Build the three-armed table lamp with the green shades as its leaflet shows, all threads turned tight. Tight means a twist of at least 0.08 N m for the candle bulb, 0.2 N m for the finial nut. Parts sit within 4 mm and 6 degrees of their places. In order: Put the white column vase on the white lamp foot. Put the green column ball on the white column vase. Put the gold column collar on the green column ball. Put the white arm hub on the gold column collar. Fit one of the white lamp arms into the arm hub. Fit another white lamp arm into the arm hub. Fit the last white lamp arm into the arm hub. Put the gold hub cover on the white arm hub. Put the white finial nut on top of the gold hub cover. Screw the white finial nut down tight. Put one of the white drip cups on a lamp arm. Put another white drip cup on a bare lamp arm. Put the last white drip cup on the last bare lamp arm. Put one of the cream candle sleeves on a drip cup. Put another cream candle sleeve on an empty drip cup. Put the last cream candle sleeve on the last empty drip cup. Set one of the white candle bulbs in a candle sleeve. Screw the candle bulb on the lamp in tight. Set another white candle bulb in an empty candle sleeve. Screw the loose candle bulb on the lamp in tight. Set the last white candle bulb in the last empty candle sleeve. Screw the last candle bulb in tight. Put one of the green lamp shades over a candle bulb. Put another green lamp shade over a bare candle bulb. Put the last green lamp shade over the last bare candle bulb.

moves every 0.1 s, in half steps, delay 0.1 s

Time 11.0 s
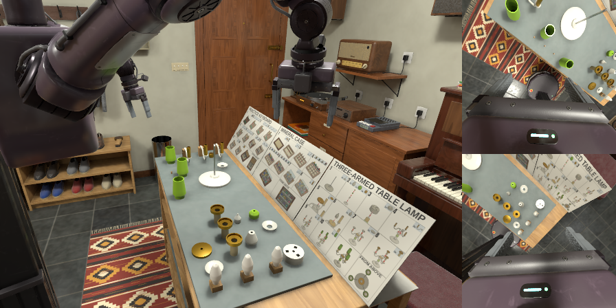C524 R536546406508598519592500460110e479483338 L396591554525597496577478440110e317500520

L511514486490502487500e488550506
L518514481490504487500e492550507
L524512478490506487500e498552509
L531512476490510487500e506552512
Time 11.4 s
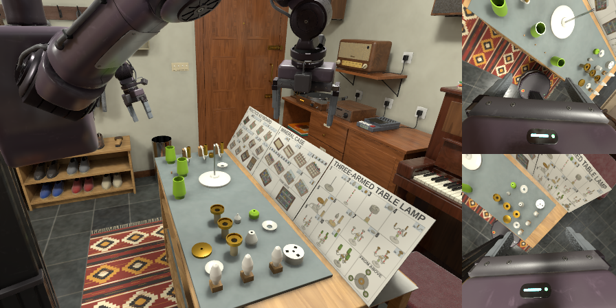C524 R536546406508598519592500460110e479483338 L400594551534593487573465441110e315510521

L537510475490512487500e513548515
L542506472490514487500e519546518
L546502470491516488500e524540518
L549500470493518489500
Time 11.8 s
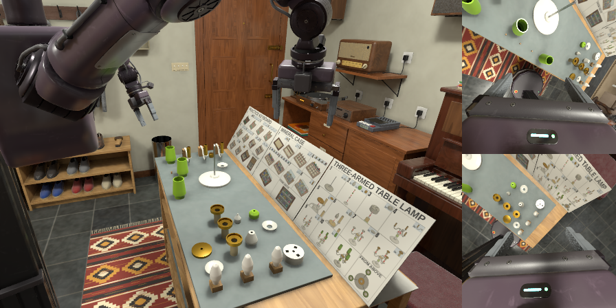C524 R536546406508598519592500460110e479483338 L409595546541588476562454436110e318519524

L549498470496518489500
L551492471497520490500e535528520
L551488471499522492500e541520522
L551484474501522493500e546506523
